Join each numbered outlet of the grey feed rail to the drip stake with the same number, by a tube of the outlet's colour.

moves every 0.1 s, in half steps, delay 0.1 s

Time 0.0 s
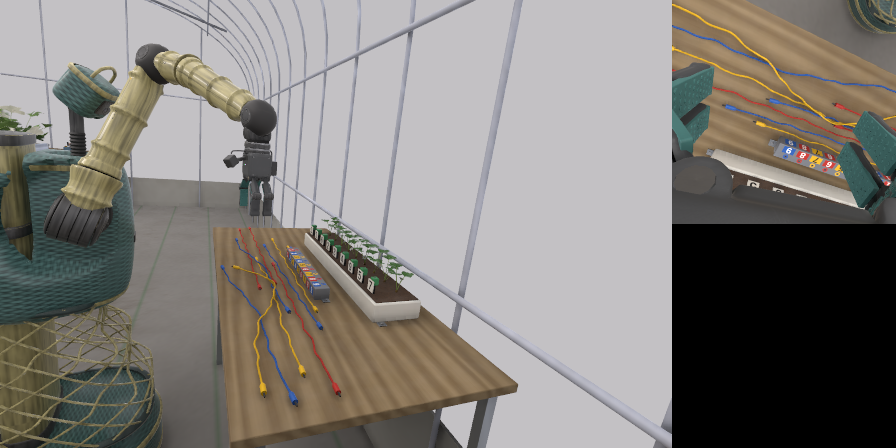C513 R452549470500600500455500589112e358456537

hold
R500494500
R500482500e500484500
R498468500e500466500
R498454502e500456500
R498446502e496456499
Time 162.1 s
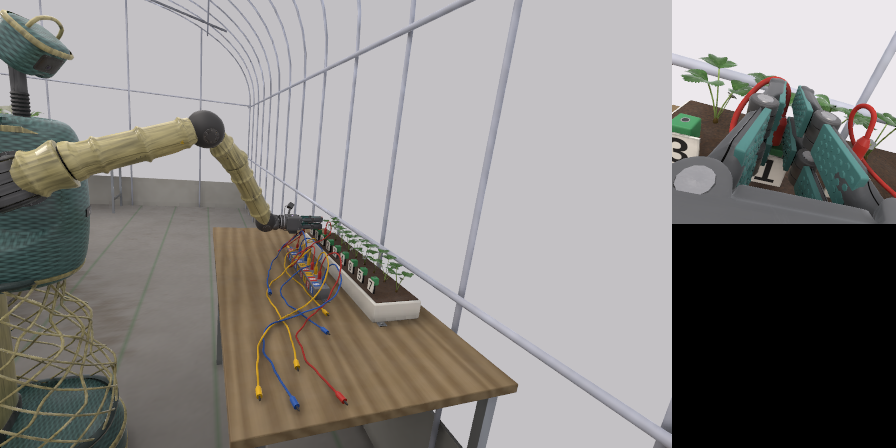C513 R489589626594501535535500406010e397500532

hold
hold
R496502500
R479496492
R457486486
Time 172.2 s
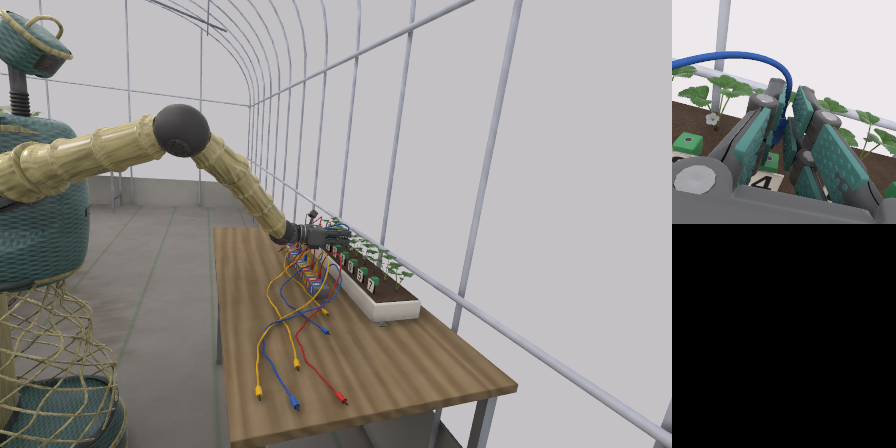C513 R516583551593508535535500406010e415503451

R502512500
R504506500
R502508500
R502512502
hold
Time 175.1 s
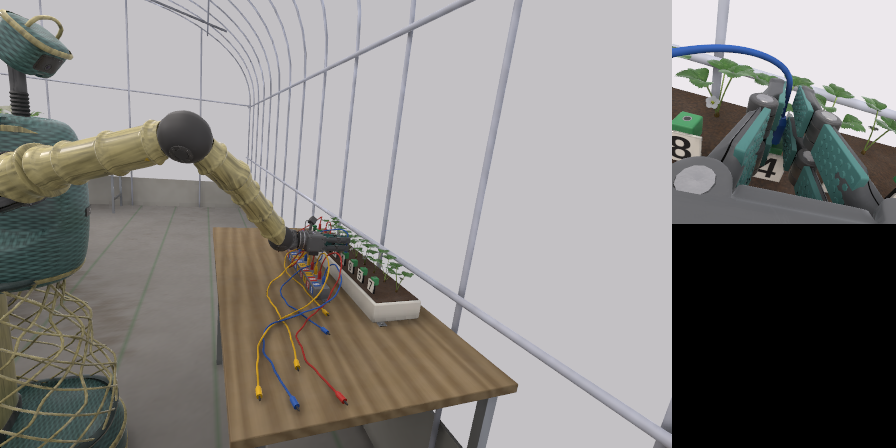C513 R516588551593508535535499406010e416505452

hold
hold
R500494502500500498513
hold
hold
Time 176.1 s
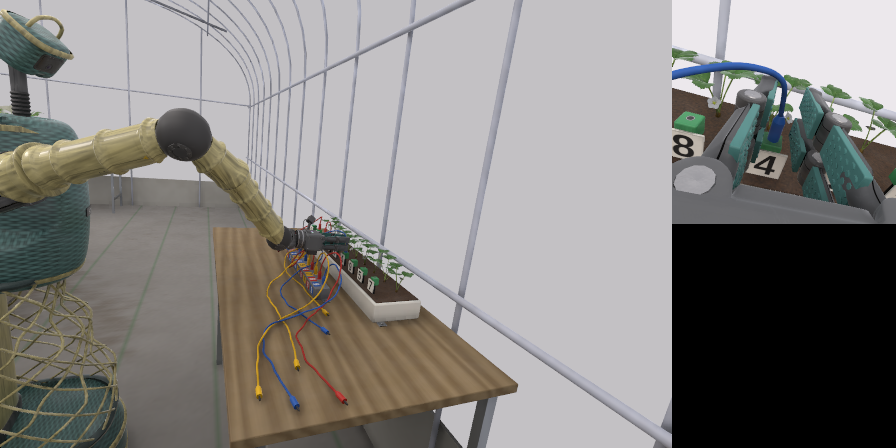C513 R512587549593509535535499406023e414502447

R447458483477480510503e458424458
R451456487475478512500e453416465
R455462490473476513500e450416473
R453466491470476515500e449418483
R443472490470476515500e445418487
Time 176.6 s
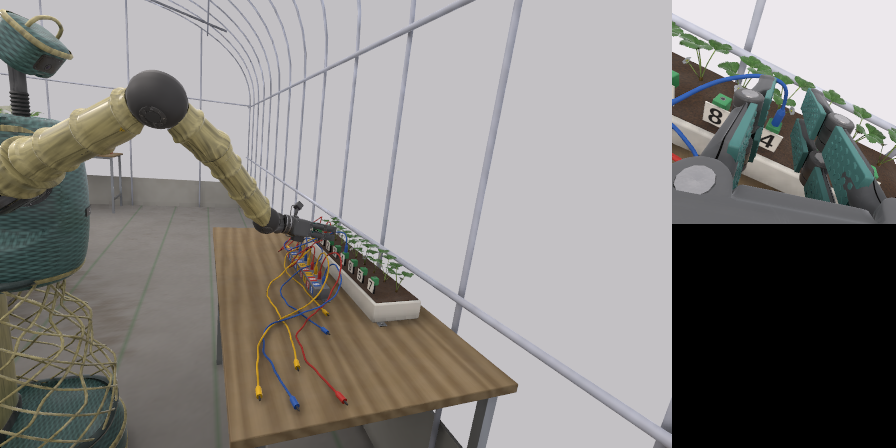C513 R499577545584526548552484416026e402482439

R435474490473476513500e442416496
R431480491473476513500e441418506
R432486495471476513500e444422517
R436492500471476513503
R439496506470476515500
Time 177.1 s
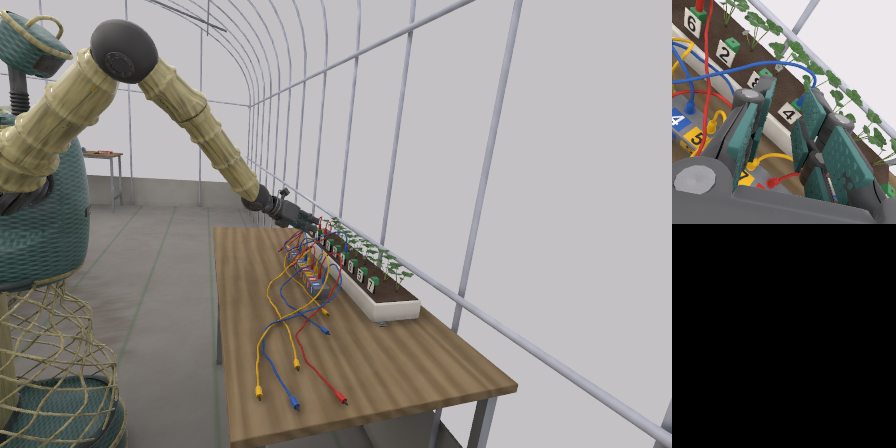C513 R481571543569548555571472435027e387462440

R442502514470478515500
R446506523471478513500
R447512531471476513500
R450516535471476513500
R454520542473476513503
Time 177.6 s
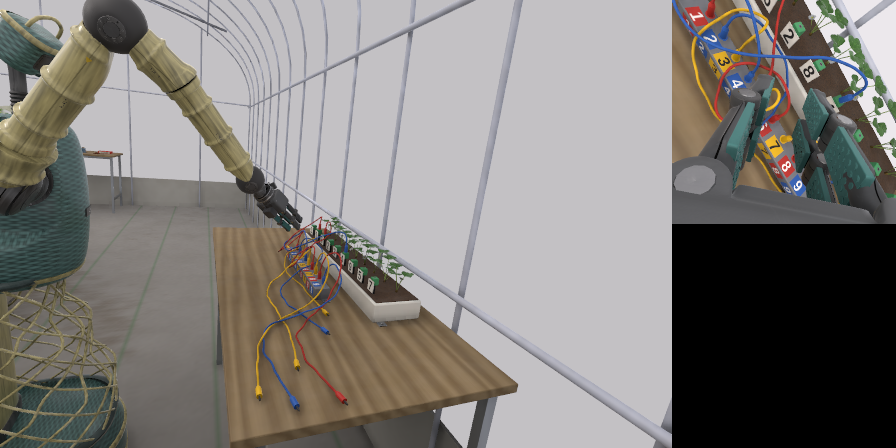C513 R466573548550569552586468460029e378448457

R455524548473476513503
R459528548470476515500
R463530547471476513500
R469530545473478513500
R474534542473478513500e504514581
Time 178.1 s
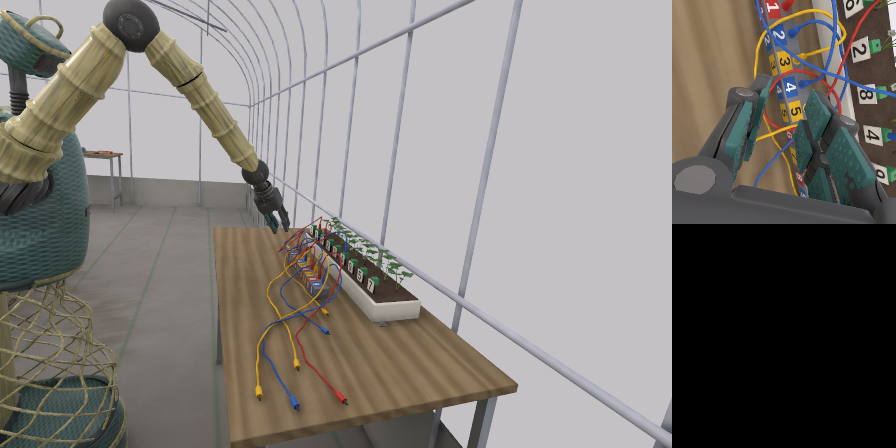C513 R455580559530586541595472489032e374445482

R480540536473476513500
R489544533473476513500
R495548532473476513503
R499550528473476511500
R506554525473478511500
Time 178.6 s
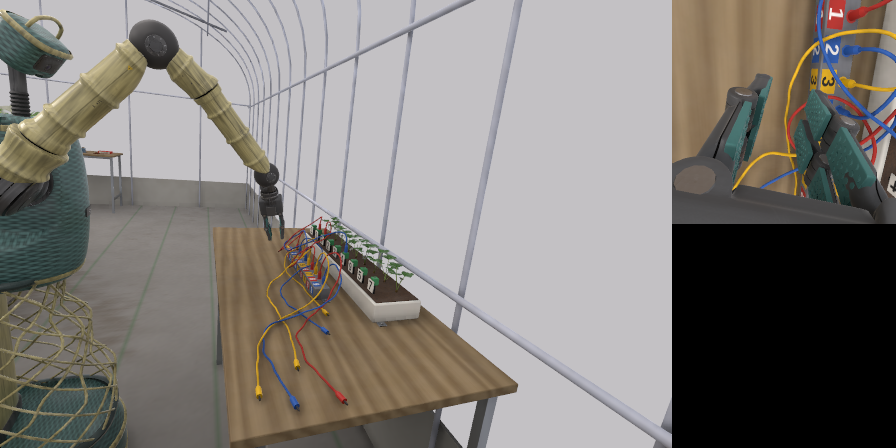C513 R452591569512597521598485516035e379454502

R512558521473478511500
R512554517475480512500
R511542513481484508500
R507522507489490505500
R502508502
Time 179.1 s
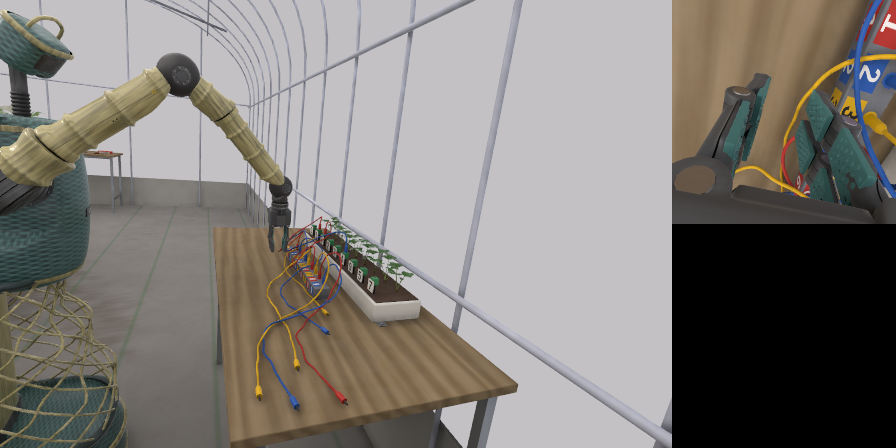C513 R455605573500600501594500535035e385467516

hold
hold
hold
R512514499500504500493
R524530498500506500485e522528504
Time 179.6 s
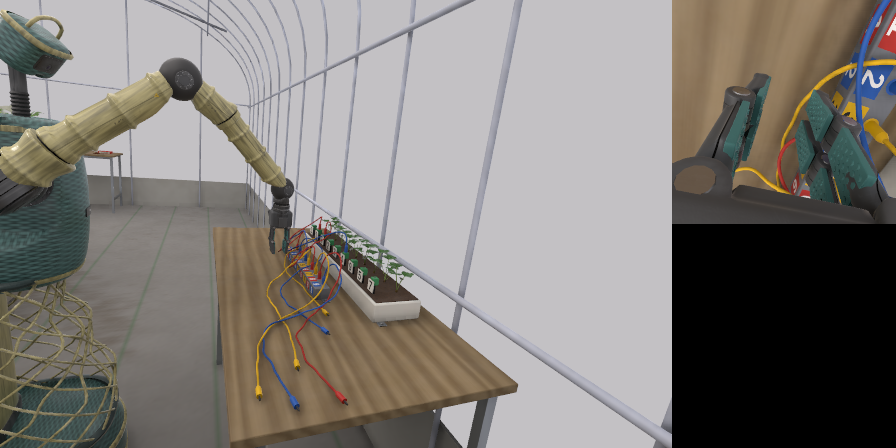C513 R456606573500600500594500535031e386468517

R530548499500506500500e529540507
R530554499500506498500e529544511
R520550500500504498500
R508540501
R502526500
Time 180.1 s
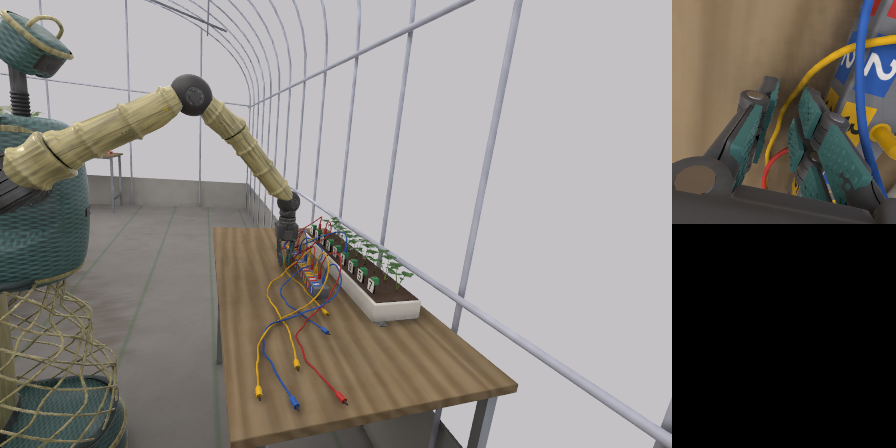C513 R462619573500600500595500531020e392478519

R500518500
R500508500
hold
R500502500500500500480
hold
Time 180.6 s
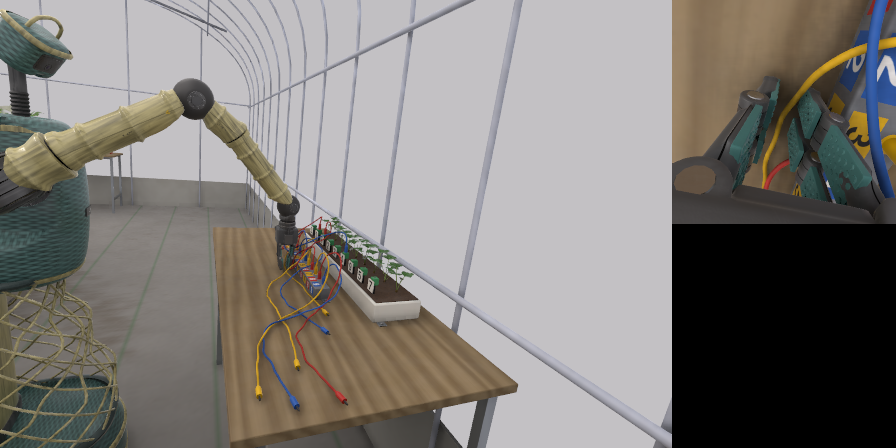C513 R462621573500600500595500531020e393480520

hold
hold
hold
hold
hold
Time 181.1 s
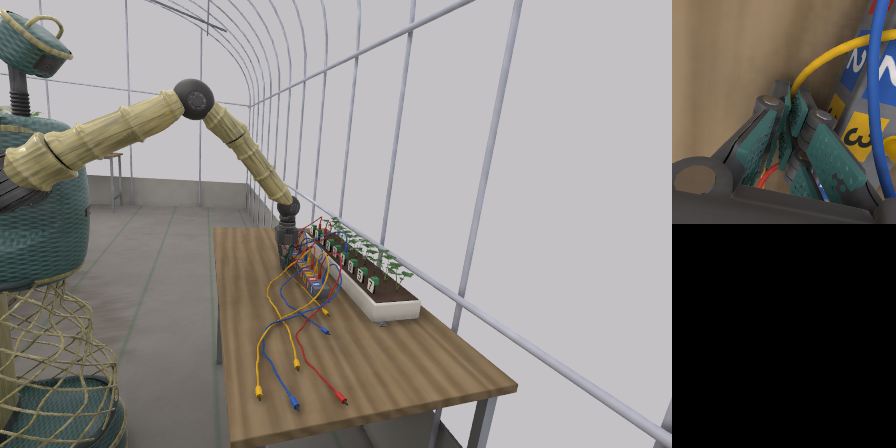C513 R462621573500600500595500531003e393480520

hold
hold
hold
hold
hold
R483498504
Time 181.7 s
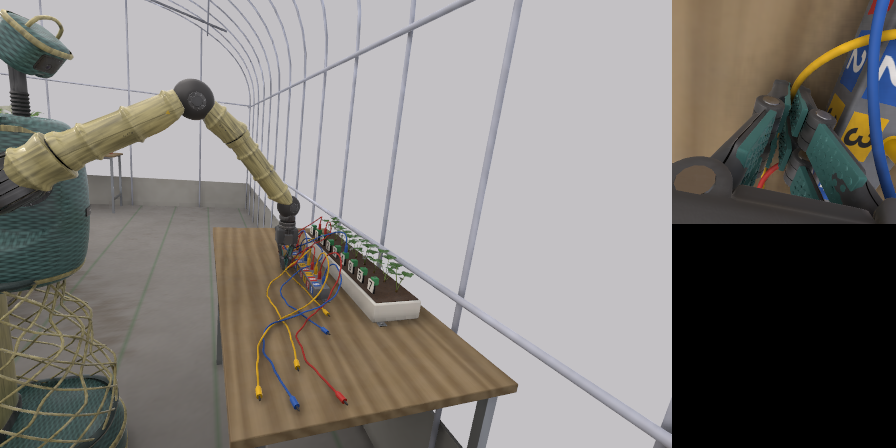C513 R462621573500600500595500531003e393480520

R467496511500502500500
R450494519
R437494526500502500500
R434496536
R438496542500502502500e469484529
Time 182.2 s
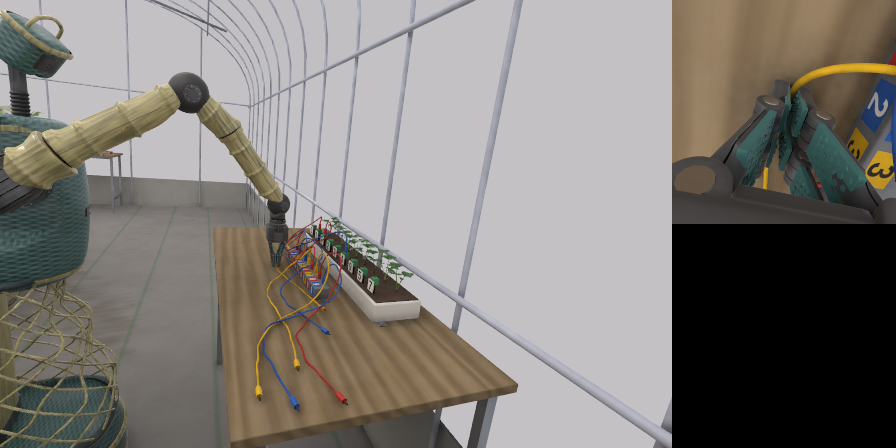C513 R449620579501600501596499529003e386474526

R441498548500502502500e473490532
R447500549500502500500e473494534
R460500540500502500500
R471500529
R485500515
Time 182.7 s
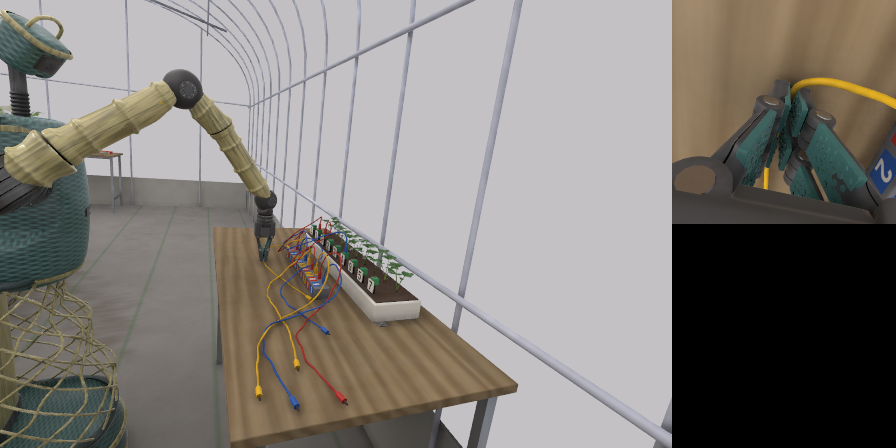C513 R436620590500600500596500527003e379472533

hold
hold
hold
hold
R500498500500500500514
hold
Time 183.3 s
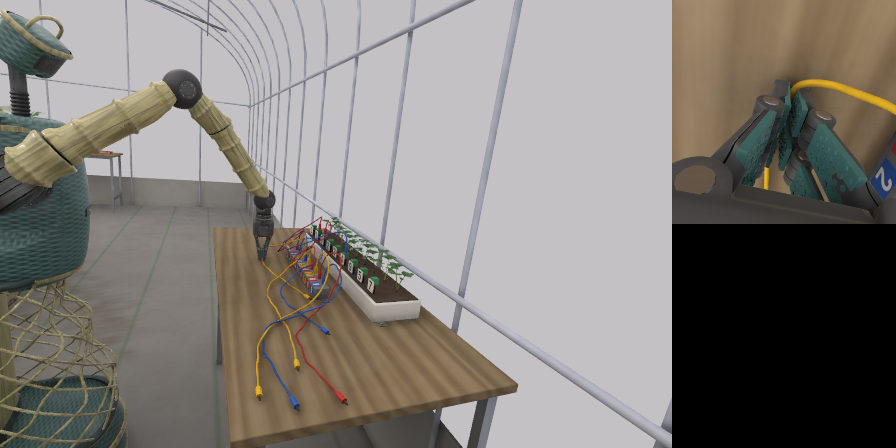C513 R436620590500600500596500527003e379472534

hold
hold
R500490498500498500504
R500470498500494500500
R512454483500488500506
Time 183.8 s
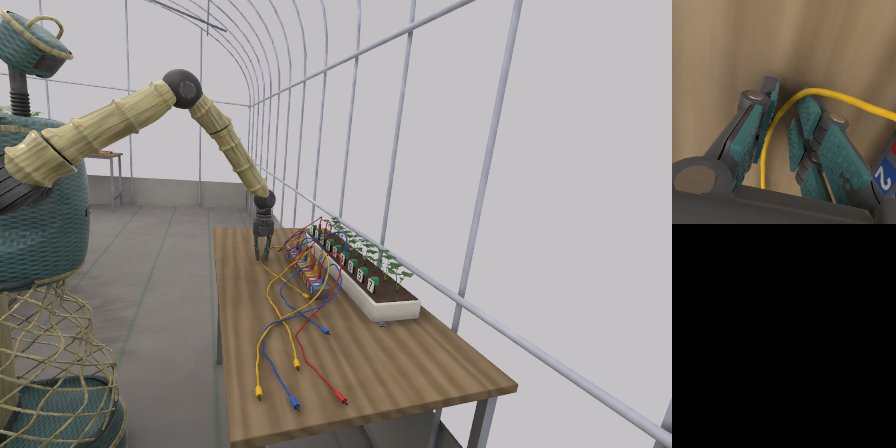C513 R436618590500600500596500528021e378471533

R526448456500480500500
R541460434500478500503
R550480420500478500500e533488425
R552492419500480500504e540498423
R554496417500480500500e537500427
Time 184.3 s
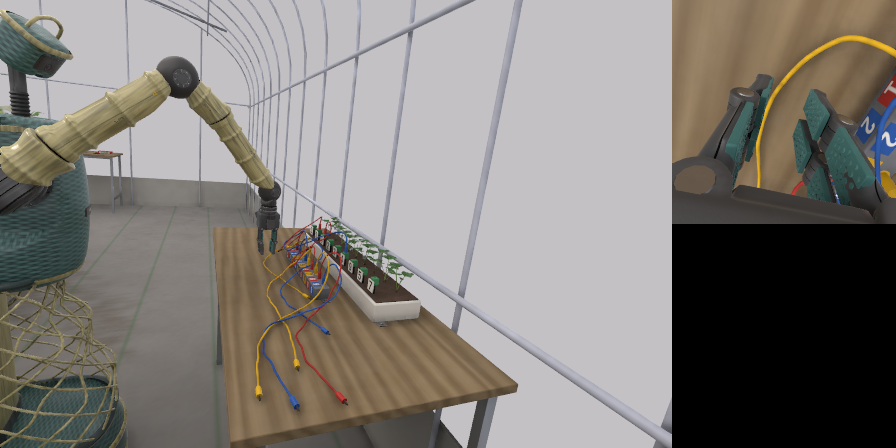C513 R445609575500600501589500545034e384466515

R547494426500482500500e530502439
R534496445498488500500e521502454
R519498468498492500500e511502473
R507498489
hold
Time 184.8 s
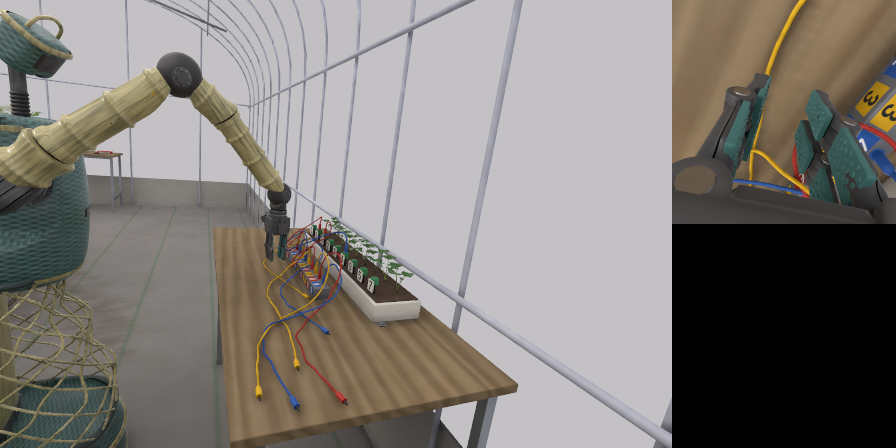C513 R454608561500600500583500556035e389466504

hold
R500500500
R499506494500500500494
R496516483500498500500
R492530475500496500487
